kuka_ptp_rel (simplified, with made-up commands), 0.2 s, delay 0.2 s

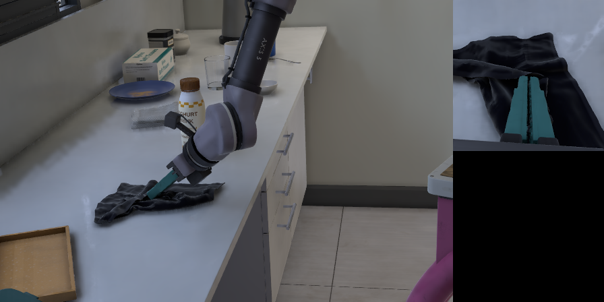R joints -1 66 27 103 45 -53 156, 911 120 840, 76 5 -64, 9 -100 2, 3. Camera -44 1128 1394, 57 -75 -33, -81 -59 -6

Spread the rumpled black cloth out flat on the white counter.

PTP_REL {A1 -0.22, A2 -1.56, A3 0.38, A4 1.87, A5 1.10, A6 -0.73, A7 0.35}
GRIP(5.2)
